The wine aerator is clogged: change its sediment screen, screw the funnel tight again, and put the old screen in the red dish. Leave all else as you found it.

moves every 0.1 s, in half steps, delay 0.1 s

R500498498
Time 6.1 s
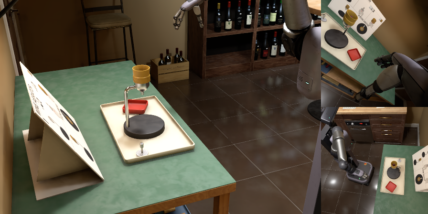C527 R526590598500600500402500482080t513490603i518589604m503590605r489590602e600536553

B503499505
B510496518
R498500498 B520493535
B529490551
B535489562
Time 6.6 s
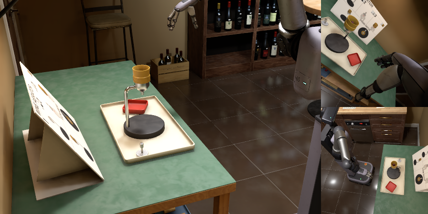C527 R518590591500600500403500476080t513490603i518589604m503590605r489590602e595536551

B538488567
B537488567
B534489561
B527492549
B519494533
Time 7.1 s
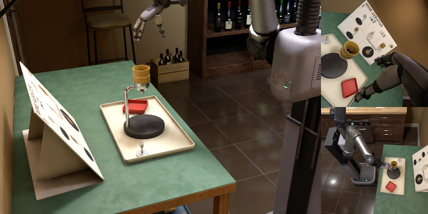C527 R488590560500600500411500454080t513490603i518589604m503590605r489590602e574536540

B508497516
hold
hold
hold
hold
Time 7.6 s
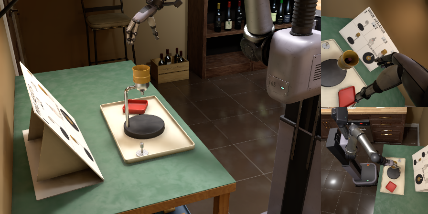C527 R485590554500600500413500450080t513490603i518589604m503590605r489590602e569536536

hold
hold
hold
R453480502500522504500t500502501i500498501m500497500r500497500
R403464506497544506500t500509503i500495502
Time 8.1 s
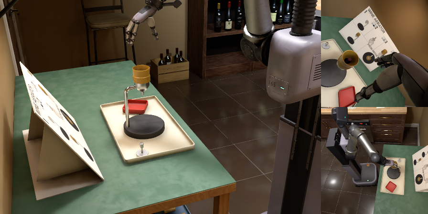C527 R484590554500600500413500451080t513490603i518589604m503590605r489590602e569536536

R360450509497560510500t500502501i500498501
R350448508497572510500t500514503i500492502m500495500
R371458502499594508500t500497499i500501499m500499500e409576451
R402470492501618506500t500497499i500502499m500501500e420596426
R453492476502636502500m500502500e443608408
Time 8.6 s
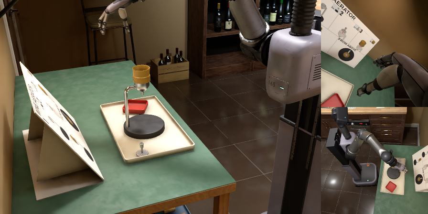C527 R458581556496600499400496496073t513498606i518583606m503585605r489587602e554543533

R494508463500646498500e458610414
R531524461497652496500e468602432
R553530462495654495500e465586455
R563536463495656495500e460570483
R569536464492656497500e455554505
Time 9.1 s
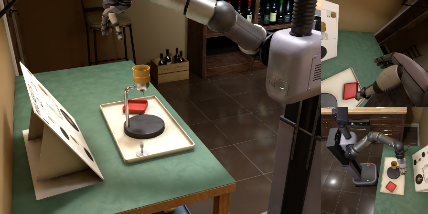C527 R459585550500600499444501583080t512492604i518586605m503586605r489587602e544564518

R571538464492656497500
R571536466490652499500e460516533
R562530473492628499500e477480540
R551522480494602501500e494448546
R542516485494578501500e505426555
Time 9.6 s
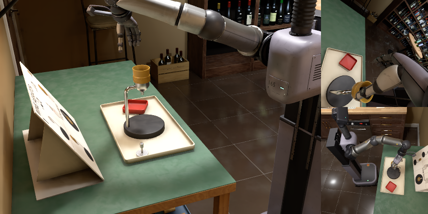C527 R471592543497600494540507592080t512492604i518586605m503586605r489587602e536570521

R536512484496568502500e507420573
R534512482496566503500e503422591
R539514475495576505500e501434589
R544518469495588507500e508452563
R546518469497588506500e514466534
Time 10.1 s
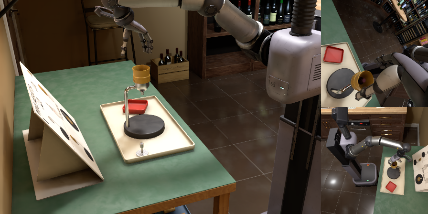C527 R478596540491599493579511560080t512492604i518586605m503586605r489587602e537556535

R535512478498564504500
R520506486
hold
hold
hold
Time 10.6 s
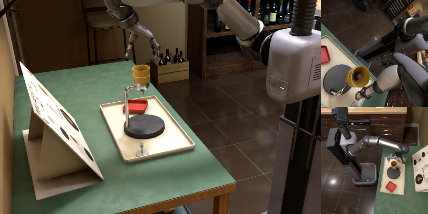C527 R482598537487599496595514529080t512492604i518586605m503586605r489587602e539551540

hold
hold
hold
R506496499
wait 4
R498526500t500502501i500498501m500498500r500499500
R496552500t500507501i500493501m500495500r500495500
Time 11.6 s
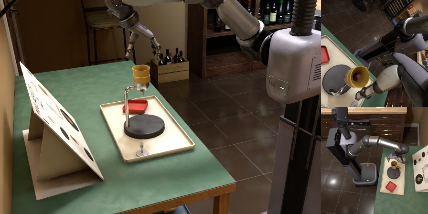C527 R483598537487599496595514529080t512492604i518586605m503586605r489587602e540551540

R494568499
R496564498t500504500i500496500m500495500r500495500
R500550498t500500499i500498499m500495500r500495500
R502536498t500498500i500497500m500495500r500495500
R502522498t500494499i500496500m500495500r500495500
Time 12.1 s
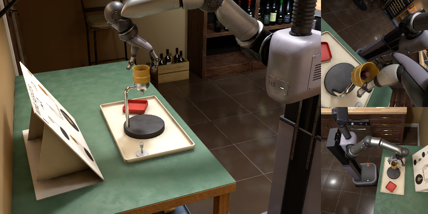C527 R482609537487599496595514529069t513498605i518580606m503580605r490581602e538553538

R502512500i500495500m500495500r500495500
R502506500m500495500r500495500
Ri500496500m500495500r500495500
Ri500501500m500495500r500495500
Rt500511502i500495500m500498500r500496500
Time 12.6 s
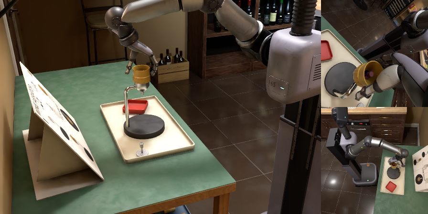C527 R482612537487599496595514529069t512492604i518574605m503573605r490573602e538554538

Rt501526503i500487500m500494499
Rt502541499i500479497m500490498
Rt502540496i499477497m500489498
Rt502535494i499475496m500486498r500498500
Rt501534493i499474495m501485497r500497500
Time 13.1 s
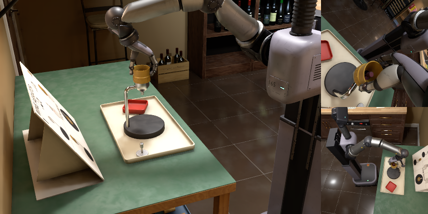C527 R482612537487599496595514529052t513507607i518572605m503572605r490569602e538554538

hold
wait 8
R502498498500498502500
R502498498500494502500
R502498498500486502500
R502498498500474502500
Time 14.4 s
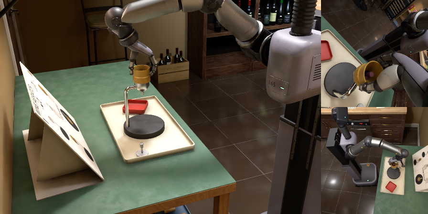C527 R482612537488599496594513531051t514508606i518572605m503571605r490566602e538554538

R500498498500456502500
R500498498500434502500t497533494
R500498500500408502500
R498498500500382502500t494533493
R498498498500362502500e561452495
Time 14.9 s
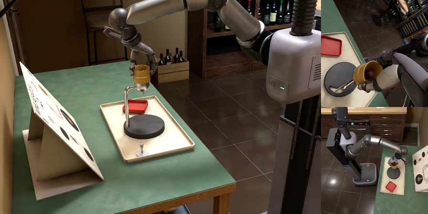C527 R482612537490599491575514564051t516508606i517572605m503571605r490566602e540552536

R498498498500350502500
R500498496500346502500
R501496494500344502500e571438543
R503496494500344502500
R503496494498344500500
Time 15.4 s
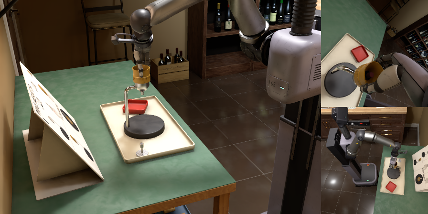C527 R481612537503599487484513598051t511507606i519571605m503571605r490566602e553542537

R505496495498344500500e539454611
R505498495498344500500
R505498495498356500500t502534494i498476496
R506498497498376500500
R506498497498396498500e497502590
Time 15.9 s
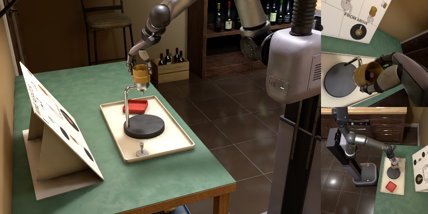C527 R482612536513599496407513534051t511507606i518571605m503571605r490566602e560533557

R506498497498408498500e508500537
R506498497498410498500e509498507
R506498499498406500500e499502510
R504498498498400500500e484510534
R504498500498384498500t503534494e461528576
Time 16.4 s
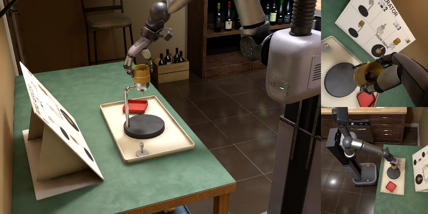C527 R482612536512599505406513469051t511507606i518571605m503571605r490566602e561533567

R506498499500368498500
R504498498500354498500
R504498500500348498500
R504498500500346500500
R504498500500346500500
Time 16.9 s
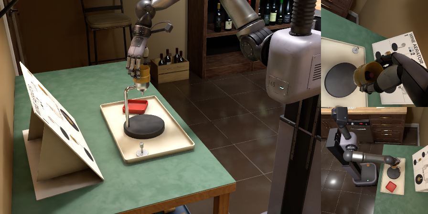C527 R482612536504599513470514406051t512507606i517571605m503571605r490566602e549543586

R504498502500346500500
R502498502502346500500
R502498502502346500500
R502498500502346500500
R502498500502346500500
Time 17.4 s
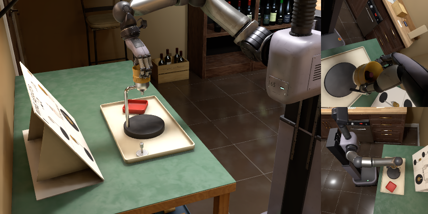C527 R482612537490599509568513428051t513507606i518571605m503571605r490566602e533558585

R500498500502346500500
R500498500502346502500
R500498498502352502500
R500498498502388502500
R500498496502434500500
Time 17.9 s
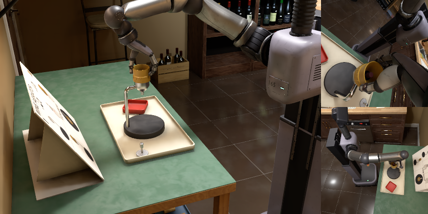C527 R482612537487599496596513523051t513507606i518571605m503571605r490566602e527562571

hold
hold
hold
hold
hold
Re495510511
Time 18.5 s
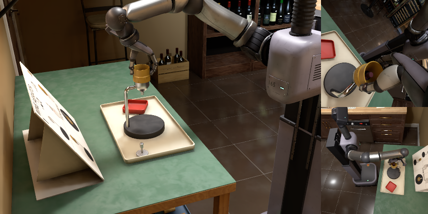C527 R482612537489599494590513542051t513507606i518571605m503571605r490566602e526561569

Re490520519
Re487528523
Rt500527496i499480497m501489498e488526519
R502498496500502502500t500510500i500492500m500496500
R502498496500506502500t500499500i500501500m500501500r500501500
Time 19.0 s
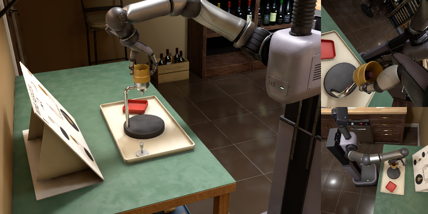C527 R482612537489599494590513542051t513507606i518571605m503571605r490566602e525565571

R502498496500520502500t500498500i500502500m500502500r500502500
R502498498500538502500i500502500m500502500r500503500
R502498498500576502500t500499500
R502498498500614502500i499500500
R502498498500642500500
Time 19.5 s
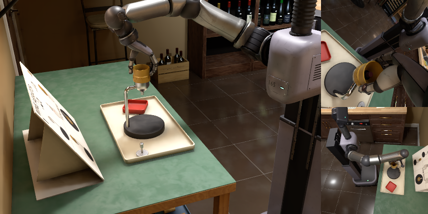C527 R482612537486599498598514517057t513505606i518575605m503574605r490569602e524566573

R502498498500656500500t500502500e521502577
R502498498498660500500t500503500
R502498496498662500500t500504500
R502498496498660500500i500498500
R502498496498660500500m500498500
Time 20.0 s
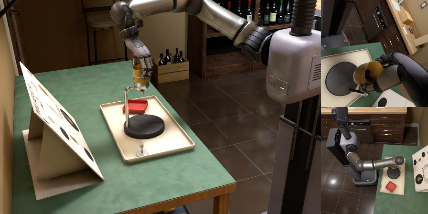C527 R482612537490599512561515422056t513507606i518576605m503575605r490569602e529565587

R501498494498660500500t500502500
R501498494496658500500
R500496496496644500500t500503500i500497500m500498499e568442520
R500496498498628500500e555450509
R500498498498614500500t500504500m500498499e530482516
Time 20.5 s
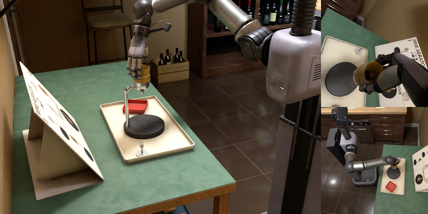C527 R482612537506599514461515409055t513507606i518575605m503574605r490569602e542558600

R500498498498616500500e514500516
R500498498498624502500t501504500i499497500e508490499
R500496500500638502500t501504500e515454458
R500496500500648502500t501504500m500497500
R500496500500656502500t501504500i499497501e517422389
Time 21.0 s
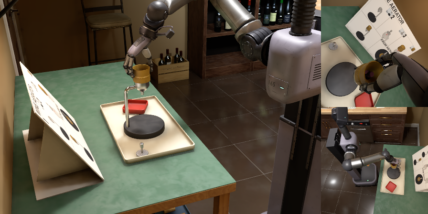C527 R482612536514599505406515469054t513508606i518575605m503575604r490569602e546554600

R500496500500660502500i499496501e507434374
R500496500500662502500t501505500
R502496500502662502500m500496500e488472368
R502498500502662502500i499496500
R504498500502662502500
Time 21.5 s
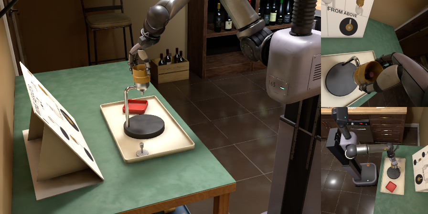C527 R482612536511599490431515570054t514508606i518575606m503574605r490569602e548541575

R504498500502660500500
R504496498502660500500t500506500
R506496499500658500500m500497500e456542434
R506498499502660500500t499507500e461544437
R506498499502660500500i499496499m500497500e472542428
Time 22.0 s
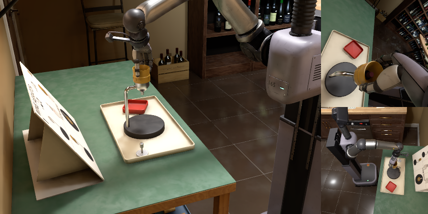C527 R481612537496599487533514593054t514507606i517574606m503574605r490569602e541545555

R506498497502660500500e482542417
R505496495500632500500t500508500i500497499m500498500e490536430
R505494495500584502500i500497500
Rt501509500
hold
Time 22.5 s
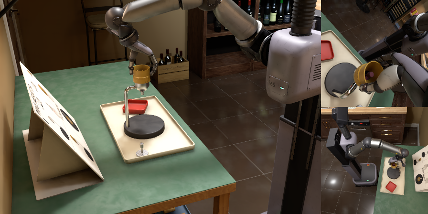C527 R482612537487599496594513531054t513508606i518574605m503574605r490569602e537552541

hold
hold
R504496498500498500500t499503499i500493500r500499500
Rt500517498i500485500m501493500e501502492
R504496498500496500500t501532493i499477498m501488499
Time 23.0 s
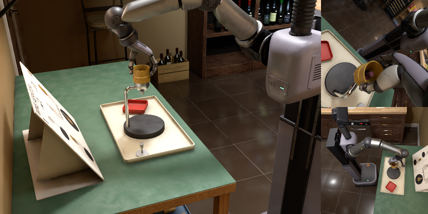C527 R482612537487599496595513529054t514508605i518574605m503574605r490569602e537553541

R502496498500492500500t502538490i499476497m501487498e506504483
R502496498498478502500t502539488i499474495m500486497r500499500
R502496498498460502500t502539488m500485497r500496500
R502496498500422502500i499473495
R502496498500384502500
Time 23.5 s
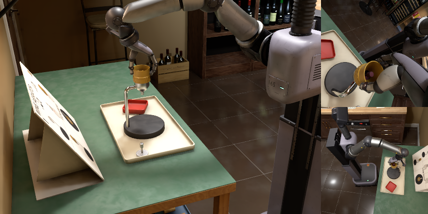C527 R482612537488599494590514542050t515509605i518573605m503572605r490567602e538553538

R500496498500356502500t501538488r500494499
R500496498500344500500e566446502
R500496496500340500500
R500496496500338502500
R500494496500338502500e569438561
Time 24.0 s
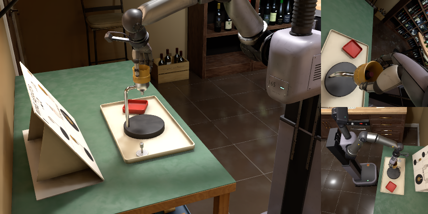C527 R482612537499599486515514598050t515509605i518572605m502572605r489565602e548545536

R502494496500338502500
R502496496498338500500
R503496494498342500500e527464626
R505496495498364500500
R504496497498388500500t499539488
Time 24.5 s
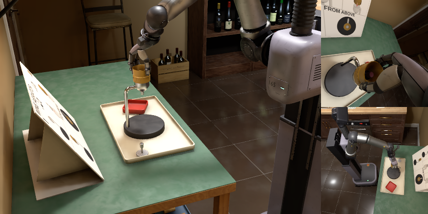C527 R482612536512599493419514557050t515509605i518572605m502572605r489564602e559534552

R504496497498406500500
R505496495498412498500e504500553
R504496497498412498500e513496510
R504496497500410500500e513494490
R504496497500408500500e502500504
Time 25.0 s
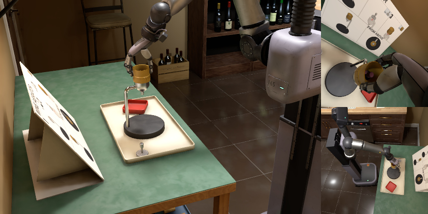C527 R482612536514599501401514493050t514509605i518572605m502572605r489565602e560533567

R504496498500396500500e481512538
R504496498500380498500e458530582
R504496498500364498500
R504496498500350498500
R504496500500344500500
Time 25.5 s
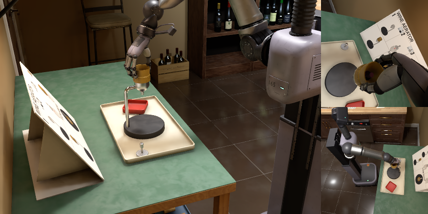C527 R482612536509599511436514425050t513509605i518572605m502572605r489565602e556537577

R504496500500340500500e407590553
R504496500500340500500
R502496500500340500500
R502496500502340500500
R502496500502340500500
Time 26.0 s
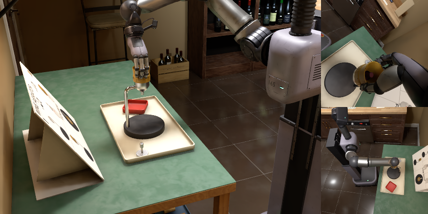C527 R482612537494599512538513409050t513509605i518572605m503572605r489565602e538553588

R502496500502338500500
R500496498502338500500
R500496498502338500500
R500496498502340500500
R500496496502366500500
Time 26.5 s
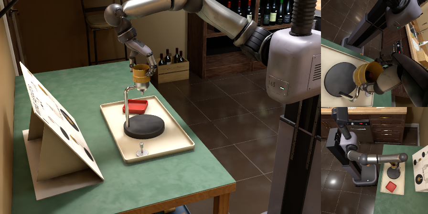C527 R482612537486599499599513494050t513509605i518572605m503572605r489565602e528561574

R502496496502412502500
Rt502539488i498475495r501495499
hold
R503496494502496502500
hold
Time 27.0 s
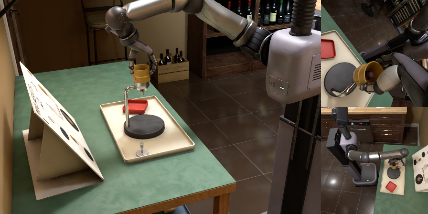C527 R482612537488599494590513542051t514509605i517572605m502572605r489565602e527561569

hold
hold
hold
Re497506508
Re492516517
Re487526523
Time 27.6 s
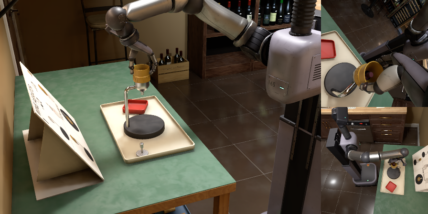C527 R482612537488599494590513542050t514509605i517572605m502572605r489565602e527561569

Re487528523
R502496496500502502500t500521497i499487499m501493499r501498500
R502496496500504502500t500501500i500500501m500499500r500500501
R502496496500514502500t500498500i500501500m500501500r500502500
R504496497500530502500t500497500i500502500m500502500r500503500
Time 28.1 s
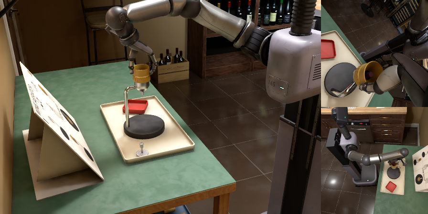C527 R482612537488599494590513541053t514508605i518574605m503573605r489566603e524565572

R504496497500562502500t500497500i500503500m500503500r500504499
R504498497500600500500t499490499i500507500m500508500r500510500
R502498498500632500500t499492499r500510500e508508551
R502498500500650500500t499496500i500502500m501503500
R504498498500658500500t499501500i500497500m501497500
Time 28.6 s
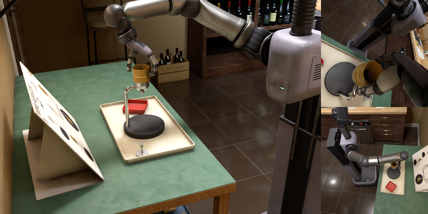C527 R482611537486599502598515486070t514499604i518581605m503581605r489576602e525565576

R504496497500660500500
R505498495498662498500
R502498496498660500500
R502498496496660500500t500501500
R502498496498660500500
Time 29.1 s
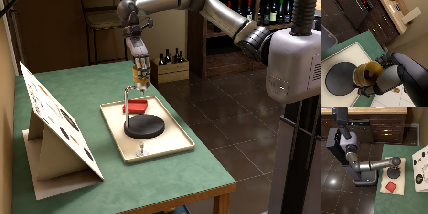C527 R482611537495599515531515406064t513501604i518578605m504577606r489578602e533563593

R502496496496650500500e571446531
R500496496498634500500e561444509
R500498498498618502500e538476517
R500498498498614502500e516502520
R500498498498620502500e507504511
